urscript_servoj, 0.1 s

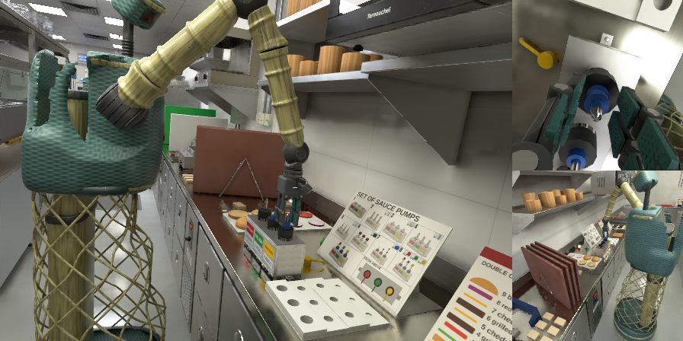R joints 139 18 -7 117 -24 -21 88, 629 -380 183, 0 1 -100, -99 -13 0, 38. Torso joints 833. Base. Camera 241 -1396 544, 24 95 -19, 97 -23 11
servoj([2.4264, 0.3184, -0.1194, 2.0398, -0.4237, -0.3745, 1.5337])
rq_move(168)
set_torso([0.833])
set_base([0.000, 0.000, 0.0000])

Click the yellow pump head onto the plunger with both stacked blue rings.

servoj([2.4416, 0.3185, -0.1205, 2.0420, -0.4209, -0.3872, 1.5307])
set_base([0.000, 0.000, 0.0002])
